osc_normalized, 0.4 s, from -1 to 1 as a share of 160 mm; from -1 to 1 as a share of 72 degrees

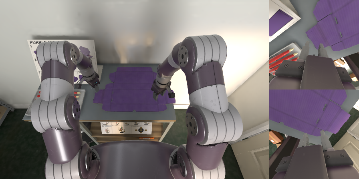R 434 -140 105, 2 0 -100, 58 -82 1, 41. L 504 254 77, 2 1 -100, -67 -74 -2, 31. Base. Head 0 55. Camera 15 1 768, 57 0 -82, 0 -100 0

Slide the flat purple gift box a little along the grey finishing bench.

[0.400, -0.368, -0.135, -0.010, -0.013, 0.363, 0.70, 0.259, -0.040, -0.127, 0.013, -0.014, -0.417, 0.99, 0.000, 0.000, 0.000, 0.000, 0.000]
